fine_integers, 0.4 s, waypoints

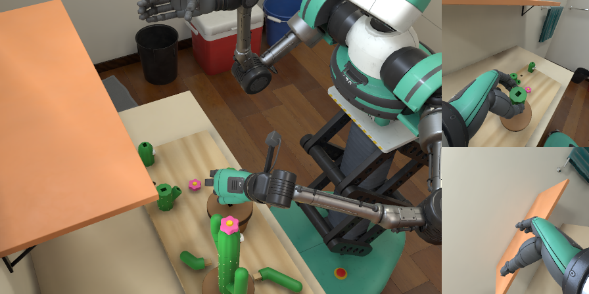R 562 -145 523, 78 62 9, 62 -78 -4, 96, tips 15 -12 123, 21 106 124, 4 106 125, -13 107 122, -28 104 102. L 525 114 209, -31 -56 -77, -87 49 0, 35, tips 16 -23 125, 21 -74 126, 3 -73 125, -10 -40 67, -22 -39 60. Base. Camera 883 805 1152, -30 -61 -73, -90 43 0
56247,-14476,52327,-17449,-5634,-18754,9600,1493,-1201,12307,2112,10563,12425,394,10632,12533,-1256,10667,12163,-2813,10436,10223,52511,11413,20904,12619,-21691,4581,3532,1599,-2339,12466,2090,-7426,12559,344,-7316,12537,-992,-3993,6662,-2152,-3911,5995,0,0,0

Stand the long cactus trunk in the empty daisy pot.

56239,-14493,52328,-17446,-5635,-18757,9600,1492,-1200,12307,2112,10562,12425,393,10631,12533,-1256,10666,12164,-2813,10435,10223,52387,11500,19511,12447,-21961,4446,2088,1723,-3976,12078,2038,-6086,12279,347,-6907,12441,-997,-3997,6668,-2135,-3910,6003,10,18,2
